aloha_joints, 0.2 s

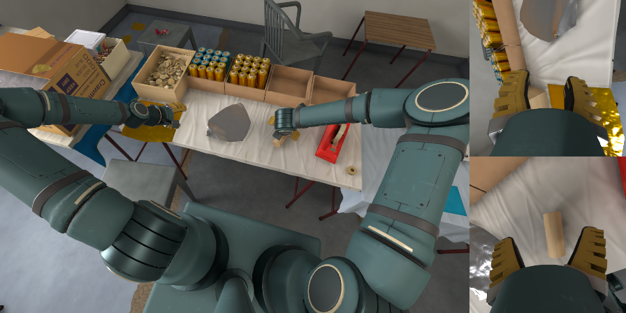R joints 12 64 31 110 62 -53 124, 584 -45 83, 49 -7 -87, -34 -93 -12, 80. L joints 78 45 45 120 -22 -3 32, 501 375 121, 65 -29 -70, -64 28 -72, 53. Torso joints 115. Camera 72 18 743, 45 13 -89, 28 -96 0
[1.353, 0.783, 0.793, 2.096, -0.392, -0.052, 0.556, 0.61, 0.215, 1.110, 0.548, 1.912, 1.089, -0.933, 2.167, 0.91, 0.115]

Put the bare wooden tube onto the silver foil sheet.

[1.353, 0.783, 0.793, 2.096, -0.392, -0.052, 0.556, 0.59, 0.214, 1.110, 0.548, 1.912, 1.091, -0.936, 2.172, 0.91, 0.115]
